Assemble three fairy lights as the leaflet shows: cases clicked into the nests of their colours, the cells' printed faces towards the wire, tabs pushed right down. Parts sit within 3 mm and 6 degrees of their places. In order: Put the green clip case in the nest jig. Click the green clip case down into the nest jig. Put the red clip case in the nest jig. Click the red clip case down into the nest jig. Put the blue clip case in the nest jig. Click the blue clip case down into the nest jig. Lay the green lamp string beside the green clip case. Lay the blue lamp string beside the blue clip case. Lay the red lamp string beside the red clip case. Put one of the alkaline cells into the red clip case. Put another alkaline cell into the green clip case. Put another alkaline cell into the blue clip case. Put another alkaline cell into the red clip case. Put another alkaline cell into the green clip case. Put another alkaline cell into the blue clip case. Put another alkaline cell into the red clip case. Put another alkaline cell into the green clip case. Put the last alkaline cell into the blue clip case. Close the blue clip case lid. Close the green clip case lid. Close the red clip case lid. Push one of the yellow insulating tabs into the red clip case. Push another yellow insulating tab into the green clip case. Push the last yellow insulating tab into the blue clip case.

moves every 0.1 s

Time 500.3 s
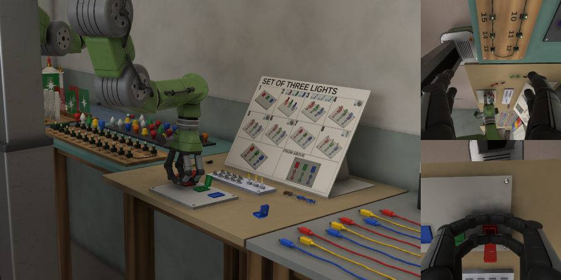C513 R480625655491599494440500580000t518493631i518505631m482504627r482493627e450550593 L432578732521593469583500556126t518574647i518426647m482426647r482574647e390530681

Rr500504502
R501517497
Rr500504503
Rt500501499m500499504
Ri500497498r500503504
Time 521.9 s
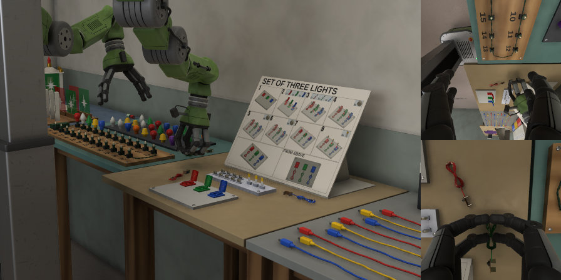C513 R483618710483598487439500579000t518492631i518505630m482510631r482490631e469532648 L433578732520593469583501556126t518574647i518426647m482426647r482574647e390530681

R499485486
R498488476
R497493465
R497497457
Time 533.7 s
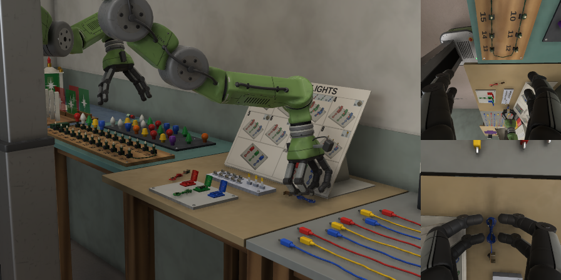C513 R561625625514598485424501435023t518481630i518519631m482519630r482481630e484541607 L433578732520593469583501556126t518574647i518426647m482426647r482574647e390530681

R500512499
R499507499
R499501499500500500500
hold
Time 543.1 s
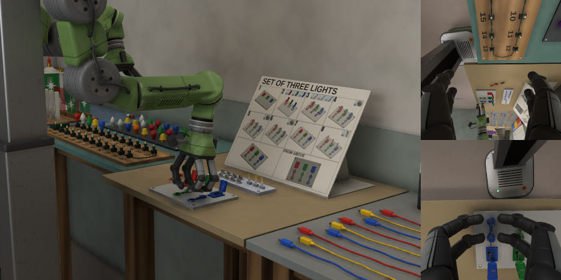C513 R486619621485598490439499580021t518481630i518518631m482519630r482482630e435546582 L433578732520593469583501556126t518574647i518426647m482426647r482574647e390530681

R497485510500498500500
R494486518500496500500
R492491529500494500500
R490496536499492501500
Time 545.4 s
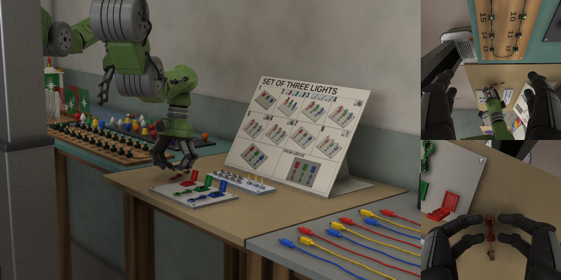C513 R472621677490598482413500550022t518481630i518519631m482519630r482481630e457548615 L433578732520593469583501556126t518574647i518426647m482426647r482574647e390530681

hold
R500499499
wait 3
R501506498
R501513498
R500515498500501500500
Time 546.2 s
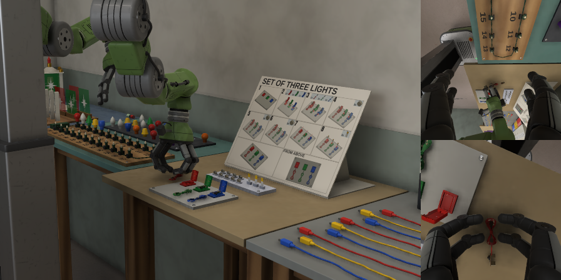C513 R472625677490598482413500550022t518481630i518519631m482519630r482481630e457548615 L433578732521593469583501556126t518574647i518426647m482426647r482574647e390530681

R500512499
R500507499
hold
hold
hold
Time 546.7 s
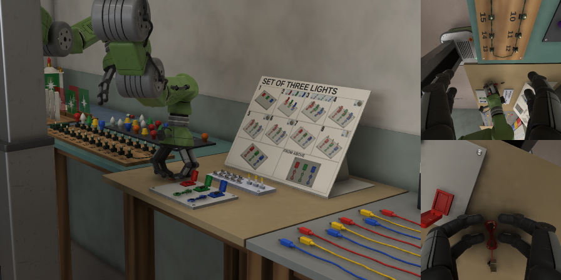C513 R472628677490598482414500550022t518481630i518519631m482519630r482481630e457549616 L433578732521593469583501556126t518574647i518426647m482426647r482574647e390530681

Rt500505500i500495500m500495500r500505500
hold
Rt500505500i500495500m500495500
Rt500503500i500495500m500495500r500505500
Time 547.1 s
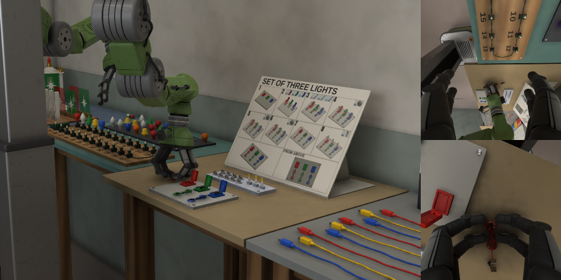C513 R472628677490598482414500550012t518486630i518514631m482514630r482486630e457549616 L433578732520593469583501556126t518574647i518426647m482426647r482574647e390530681

Rt500503500i500495500m500495500r500505500
Rt500503500i500495500m500495500r500505500
Rt500503500i500495500m500495500r500505500
Rt500504500i500495500m500501500r500499500
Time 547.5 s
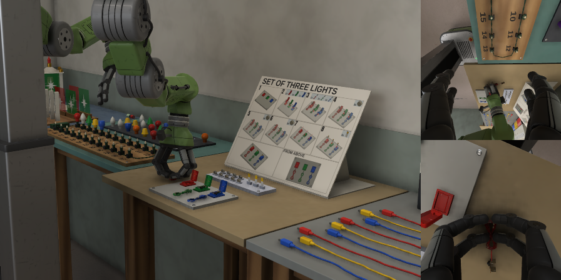C513 R472627677490598482414500550002t518490631i518508631m482510631r482490631e457549616 L433578732521593469583501556126t518574647i518426647m482426647r482574647e390530681

Rt500504500i500495500m500501500r500499500
Rt500504500
Rt500500499i500499499m500498499r500502499
Rt500501498i500497497m500496498r500504498
R500496499
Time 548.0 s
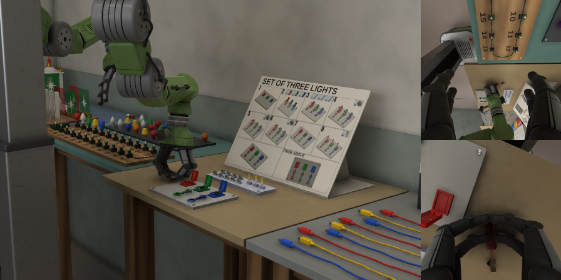C513 R472627677490598482414500550000t518492630i518505630m482510630r482490630e457549615 L433578732520593469583501556126t518574647i518426647m482426647r482574647e390530681

R500490499i500496498m500496498r500504498
R500481499
R499472498
R499470492500502500500
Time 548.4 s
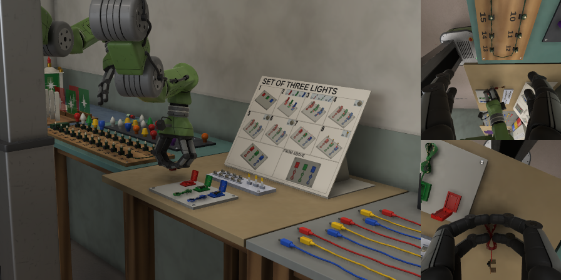C513 R472619676490598483414500551000t518492630i518505630m482510630r482490630e457548614 L433578732520593469583501556126t518574647i518426647m482426647r482574647e390530681

R497475482499506501500
R496484469499511501500
R495492459500514500500
R494498453500516500500
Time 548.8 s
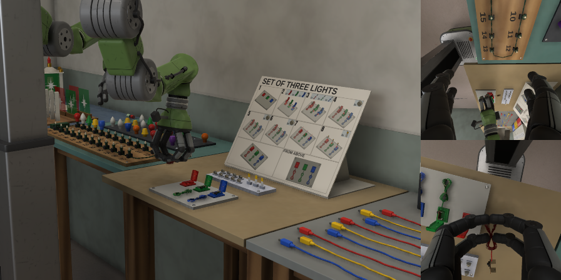C513 R470613663487598485423500564000t518492630i518505630m482510630r482490630e454548603 L433578732521593469583501556126t518574647i518426647m482426647r482574647e390530681

R493500451499517500500
R494502456499516500500
R495505464499513500500
R496511476499509500500
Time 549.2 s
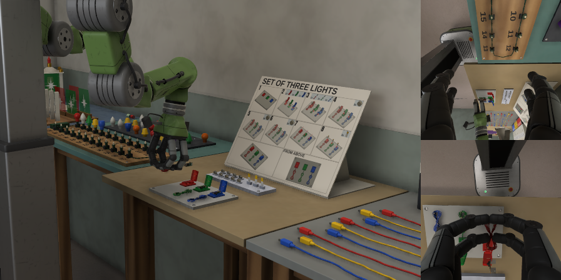C513 R468614647484598487438500578000t518492630i518505630m482510630r482490630e447549586 L433578732521593469583501556126t518574647i518426647m482426647r482574647e390530681

R498520487
R499523495500502500500i500498499
R500519498
R500511499
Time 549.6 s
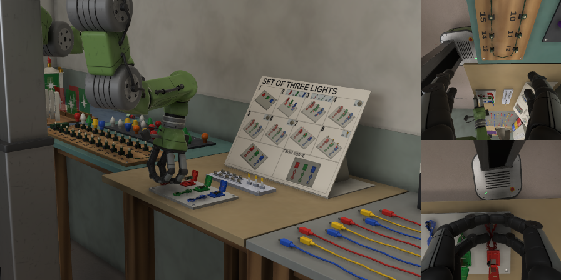C513 R468622645483598487440500580000t518492630i518505630m482510630r482490630e446550584 L433578732520593469583501556126t518574647i518426647m482426647r482574647e390530681

R499505499
hold
Rt500501499
hold
R500500500
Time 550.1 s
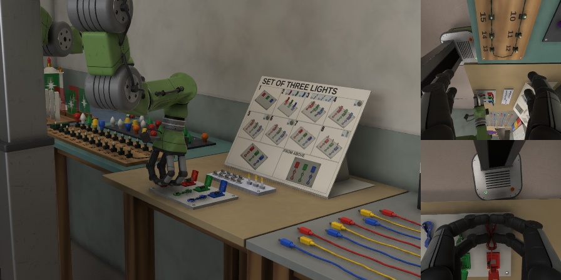C513 R468623645483598488440500580000t518492630i518505630m482510630r482490630e446550584 L433578732520593469583501556126t518574647i518426647m482426647r482574647e390530681

R500503500501500499500
R500504500
R499504500501500499500
R499503500
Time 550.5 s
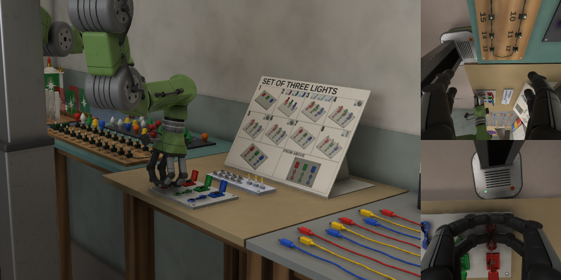C513 R468625646485598489440500580000t518492630i518505630m482510630r482490630e446551583 L433578732520593469583501556126t518574647i518426647m482426647r482574647e390530681

R499503499
hold
hold
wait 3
R500500499499500501500
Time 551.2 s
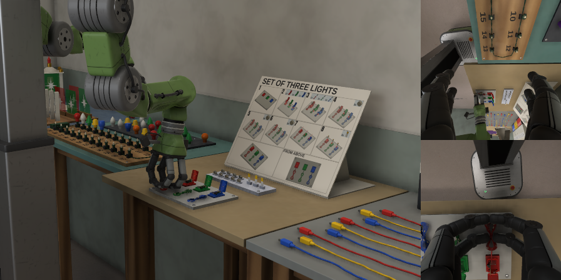C513 R468625646485598489440500580000t518492630i518505630m482510630r482490630e446551583 L433578732520593469583501556126t518574647i518426647m482426647r482574647e390530681

hold
R500499500
R500499500500500501500
hold
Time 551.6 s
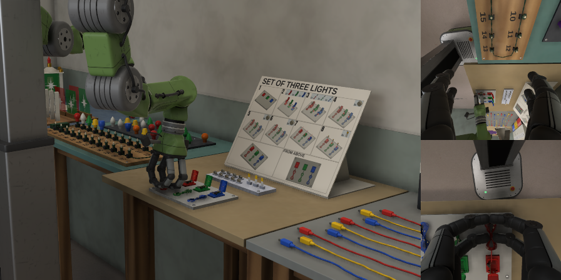C513 R468625645483598488440500580000t518492630i518505630m482510630r482490630e446551584 L433578732520593469583501556126t518574647i518426647m482426647r482574647e390530681

R500499499
R500498499499500501500
hold
R500500500
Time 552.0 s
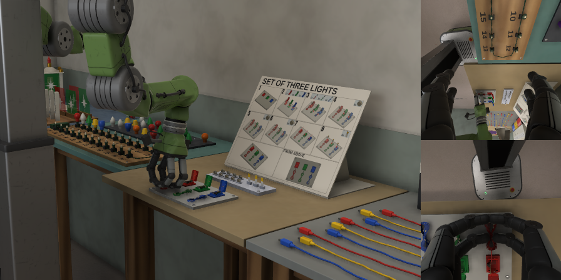C513 R468625645482598487440500580000t518492630i518505630m482510630r482490630e446551585 L433578732520593469583501556126t518574647i518426647m482426647r482574647e390530681

R500501500
R500501500
R500501499
R500501499
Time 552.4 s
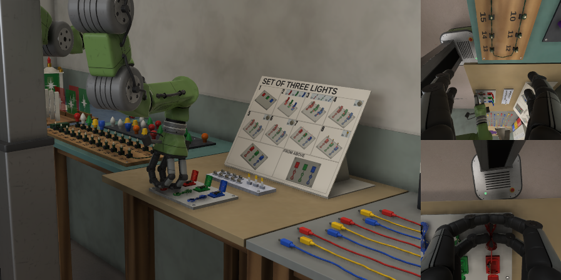C513 R468625645482598487440500580000t518492630i518505630m482510630r482490630e447551585 L433578732520593469583501556126t518574647i518426647m482426647r482574647e390530681

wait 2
Rt500501500i500499499m500498499r500502499
Rt500496501i500505500m500502500r500498500
Rt500491501i500511500m500506500r500494500
Rt500491500i500512500m500508500r500492500
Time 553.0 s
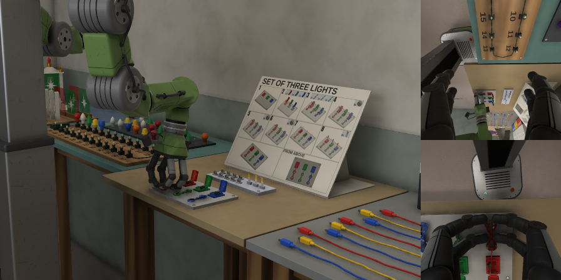C513 R468626645482598487440500580010t518486631i518512630m482513630r482487630e447551585 L433578732520593469583501556126t518574647i518426647m482426647r482574647e390530681

hold
Rt500498500
hold
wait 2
R499501499501499498500
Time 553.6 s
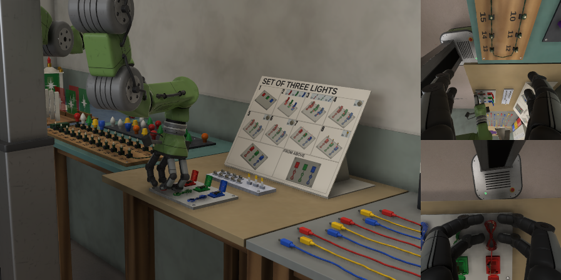C513 R468626645482597487440500580020t518482631i518518630m482518630r482482630e447551585 L433578732520593469583501556126t518574647i518426647m482426647r482574647e390530681

R499502499502500497500
R499502499503500496500m500500501r500500501
R499502499503500497500
R499503499502500497500
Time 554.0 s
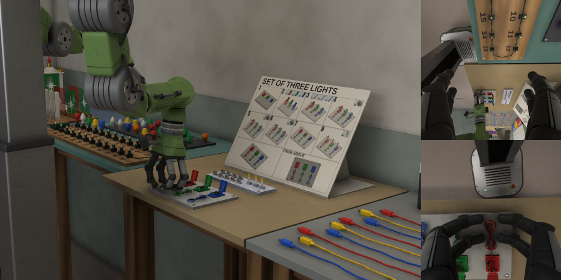C513 R468626646487599490440500580020t518482631i518518630m482517630r482482630e446551582 L433578732520593469583501556126t518574647i518426647m482426647r482574647e390530681

R499503498502500498500
hold
hold
R499496499t500503500i500497500m500498501r500502501
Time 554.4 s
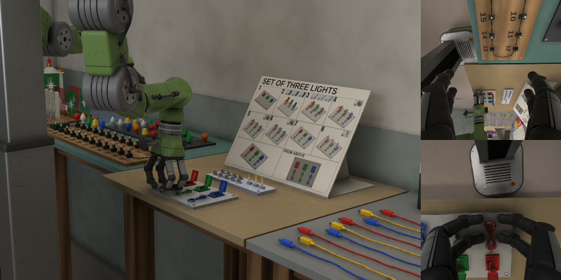C513 R468626646489599492440500580020t518482631i518518630m482517630r482482630e445550581 L433578732520593469583501556126t518574647i518426647m482426647r482574647e390530681

R499488499t500502499i500498499m500499500r500501500
R499478499t500504498i500495498m500495498r500505498
R500472499t500505497i500492496m500492496r500508496
R504474504499500499500t500499500i500500501m500499500r500500501
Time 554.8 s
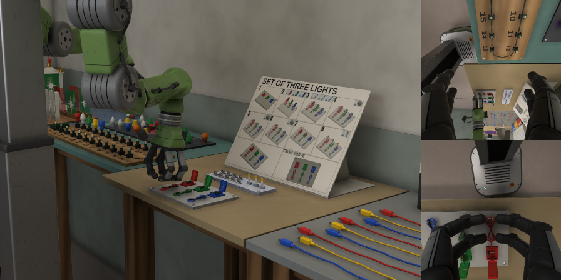C513 R468619646489599492440499580010t518487629i518513628m482513629r482487629e445549580 L433578732520593469583501556126t518574647i518426647m482426647r482574647e390530681

R509481510499500497500t500500501i500499500m500498500r500502500
R515490518500500496500t500498502i500503502m500503502r500497502
R521497524500500494500
R529500532500499492500
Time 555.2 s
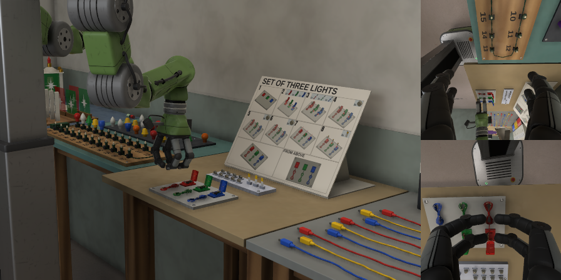C513 R475614654496600492440504580013t518485630i518514630m482514630r482486630e449550590 L433578732520593469583501556126t518574647i518426647m482426647r482574647e390530681

R533500537500499491500i500501501m500501501
R536500540500499490500
R536501540501499490500
R532501536501499491500
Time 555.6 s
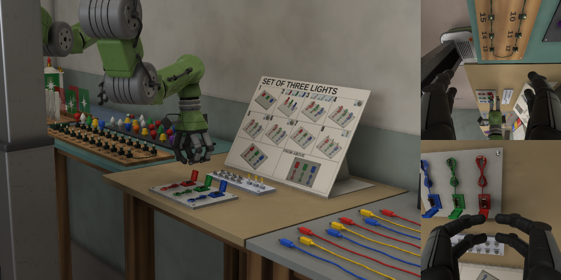C513 R489614668507599491440511579014t518485630i518514630m482514631r482485630e454550603 L433578732520593469583501556126t518574647i518426647m482426647r482574647e390530681

R527503529501499492500
R519510520501500494500
R511518512501500496500
R505519505
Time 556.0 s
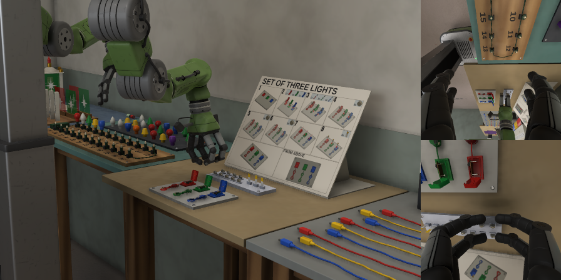C513 R498618678516598491441516579014t518485630i518514630m482514631r482485630e458549612 L433578732520593469583501556126t518574647i518426647m482426647r482574647e390530681

R501514501
R500507499
hold
R500500499
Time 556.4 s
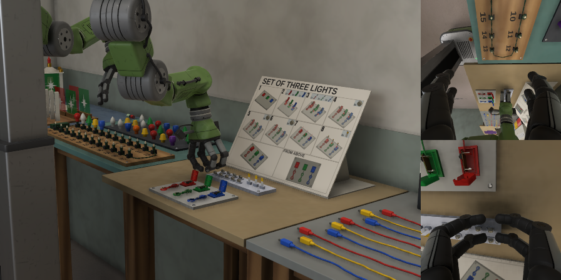C513 R498622679516598492440516579014t518485630i518514630m482514631r482485630e459550613 L433578732521593469583501556126t518574647i518426647m482426647r482574647e390530681

hold
hold
R500502499
R500505498500500499500
R500506497
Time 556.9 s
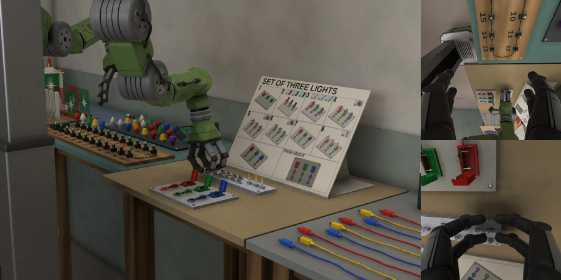C513 R499623679517598492440517579014t518485630i518514630m482514631r482485630e459550613 L433578732520593469583501556126t518574647i518426647m482426647r482574647e390530681

R500506497
hold
R500501499
hold
hold
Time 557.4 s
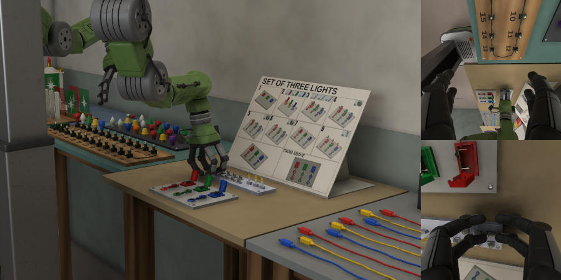C513 R499625678517598492441517579014t518485630i518514630m482514631r482485630e459550613 L433578732520593469583501556126t518574647i518426647m482426647r482574647e390530681

Rt500503500i500497500m500497500r500502500
Rt500505500i500495500m500495500r500504500
Rt500505500i500495500m500495500r500504500
Rt500504500i500495500m500495500r500504500
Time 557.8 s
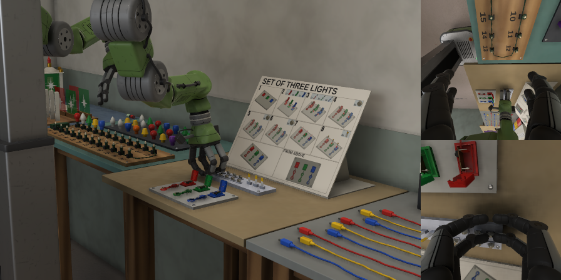C513 R499625678517598492441517579004t518490630i518510631m482510631r482488630e459550613 L433578732520593469583501556126t518574647i518426647m482426647r482574647e390530681

Rt500503500i500495500m500498500r500500501
Rt500503500i500495500m500500499
Rt500504500i500496500m500500499r500500499
Rt500499500i500499499m500499499r500502499
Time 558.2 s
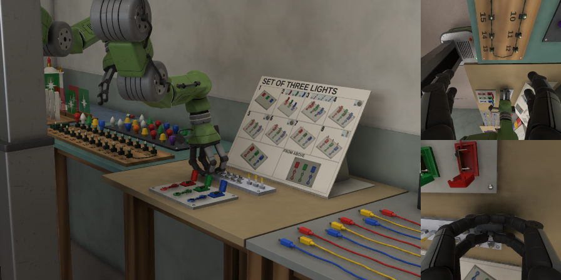C513 R499625678517598492441517579000t518493631i518506631m482510631r482488631e459550613 L433578732520593469583501556126t518574647i518426647m482426647r482574647e390530681

Rt500500499i500497498m500496499r500504498
Rm500495498
Rt500504497i500494496m500492496r500508496
R500498499r500507496
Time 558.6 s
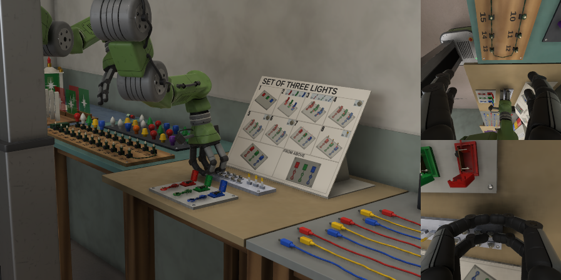C513 R499625678517598492441517579000t518493630i518505630m482510631r482488631e459550613 L433578732520593469583501556126t518574647i518426647m482426647r482574647e390530681

R500496499t500501499i500498499m500496498r500504498
R500491499
R499486499
R498480498
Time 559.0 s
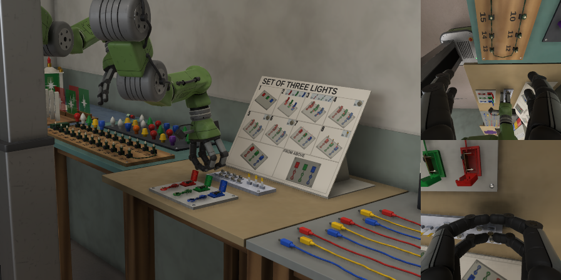C513 R498621678517598492441517579000t518492630i518505630m482510631r482488631e458550612 L433578732520593469583501556126t518574647i518426647m482426647r482574647e390530681

R497476496
R492479490498500502500
R486486483496501503500
R480493475495501504500
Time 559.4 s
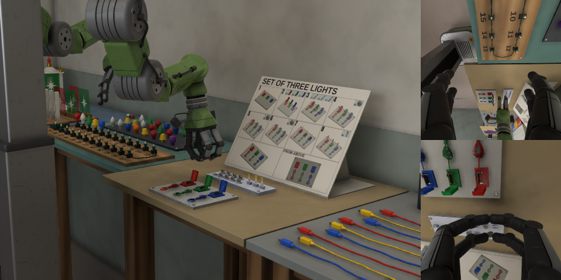C513 R494613673515598489441518578000t518492630i518505630m482510631r482488631e457549609 L433578732520593469583501556126t518574647i518426647m482426647r482574647e390530681

R476497470494502505500
R473498467493502506500
R473499468493502505500
R477501472494501505500
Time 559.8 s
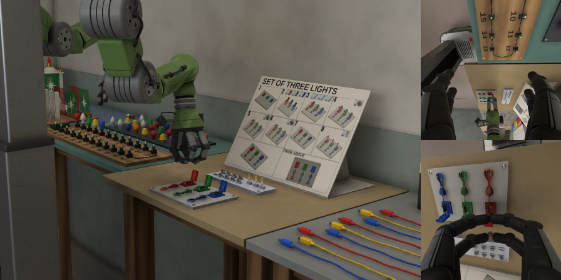C513 R483613660507598480441520578000t518492630i518505630m482510631r482488631e453549601 L433578732520593469583501556126t518574647i518426647m482426647r482574647e390530681

R482503478495501504500
R489510487496501502500
R495518493498501501500
R498518498
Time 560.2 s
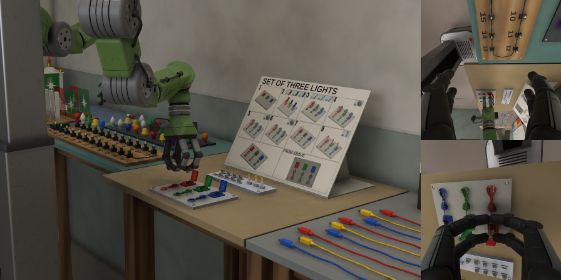C513 R479619655504597476441522578000t518492630i518505630m482510631r482488631e452550598 L433578732520593469583501556126t518574647i518426647m482426647r482574647e390530681

R499513498
R500506499
R500502499
hold
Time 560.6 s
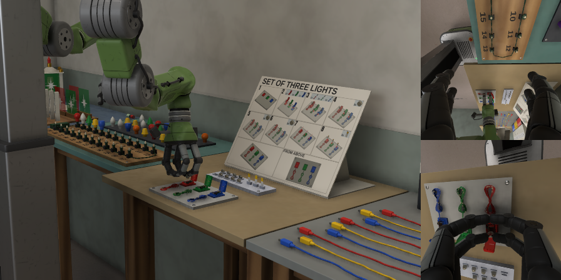C513 R479621656504597476441522578000t518492630i518505630m482510631r482488631e452551598 L433578732520593469583501556126t518574647i518426647m482426647r482574647e390530681

hold
R498503499
R497506498
R497507498
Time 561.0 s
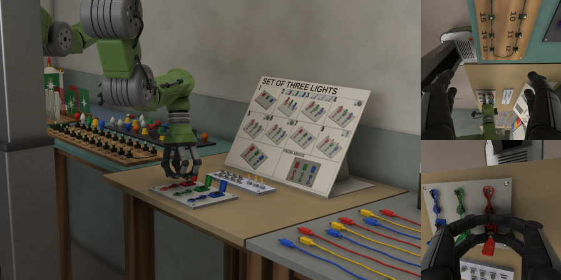C513 R479622655504597476441522578000t518492630i518505630m482510631r482488631e452551598 L433578732520593469583501556126t518574647i518426647m482426647r482574647e390530681

R498505498
R499503498
R499502498
R499501499
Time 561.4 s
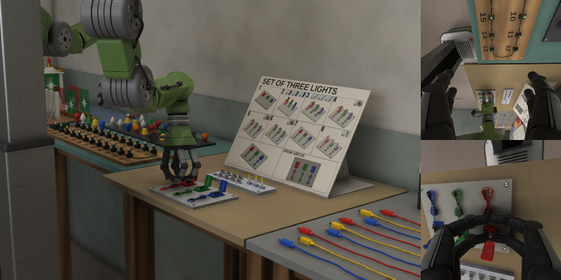C513 R478624655504597476441522578000t518492630i518505630m482510631r482488631e452551597 L433578732520593469583501556126t518574647i518426647m482426647r482574647e390530681

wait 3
Rt500500499i500500499m500497498
Rt500497500i500504500m500500499r500501499
Rt500495501i500508501m500503500r500498500
Rt500494501i500509501m500504500r500497500
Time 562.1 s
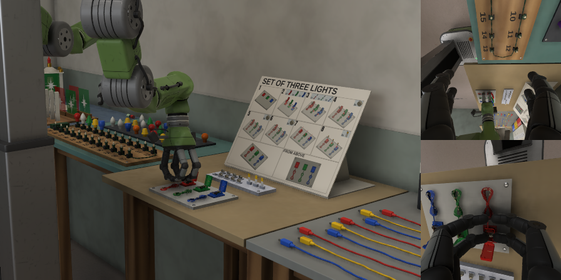C513 R478624655504597476441522578006t518488630i518510630m482511631r482487631e452551597 L433578732520593469583501556126t518574647i518426647m482426647r482574647e390530681

R500500499m500504500
Rt500498500i500503500
hold
hold
R500496499r500498500
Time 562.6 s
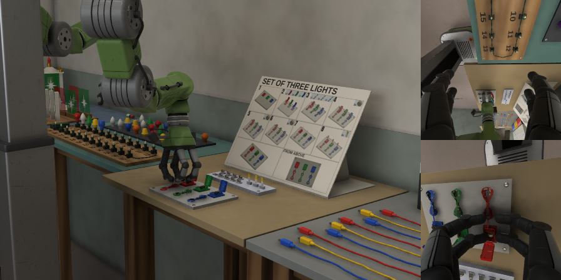C513 R478624655504597476441522578013t518485630i518514631m482515631r482486630e452551597 L433578732520593469583501556126t518574647i518426647m482426647r482574647e390530681

R500490499
R500483499r500499500
R501477500r500501500
R505478504501499499500
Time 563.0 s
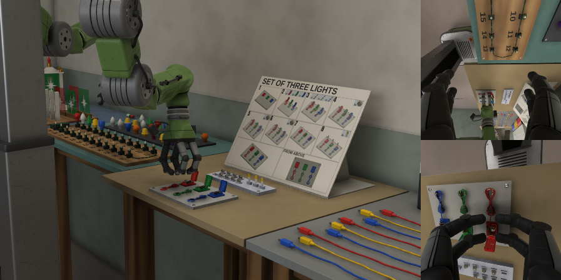C513 R478618655504597477441521578014t518485631i518514631m482515631r482485630e452550597 L433578732520593469583501556126t518574647i518426647m482426647r482574647e390530681

R513485509502499498500
R522493515504499497500
R530498521505499495500
R534500525507498494500
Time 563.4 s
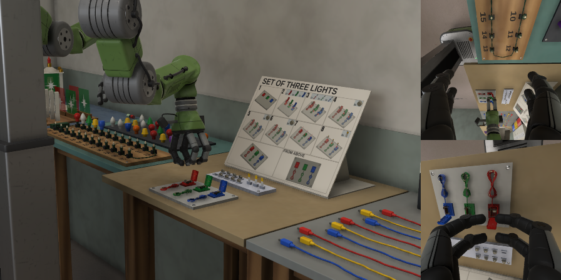C513 R487614661508598481441520578014t518485631i518514631m482515631r482485630e454550601 L433578732521593469583501556126t518574647i518426647m482426647r482574647e390530681

R534501526507498494500
R531503523507498495500
R526507518506499496500
R517514511504499497500
